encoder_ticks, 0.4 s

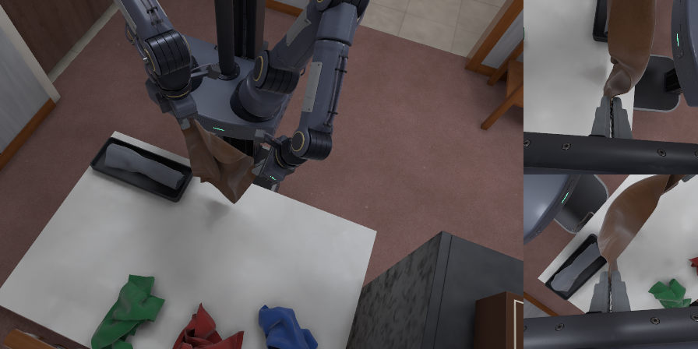R joints -50 29 0 85 -13 82 -86, 354 64 1192, 0 0 -100, 65 76 0, 2. L joints 25 6 3 114 11 64 -117, 345 258 1077, 1 -52 -86, -100 -2 -1, 2. Torso joints 588. Base. Camera 799 403 1940, -45 -13 -88, -36 93 5
1482,2380,2046,3010,1901,2980,1069,2,2335,2112,2082,3348,2178,2776,716,2,588,0,0,2048

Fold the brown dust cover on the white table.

1465,2390,2007,3033,1915,2944,1250,0,2291,2078,2100,3300,2045,2810,829,0,588,0,0,2048
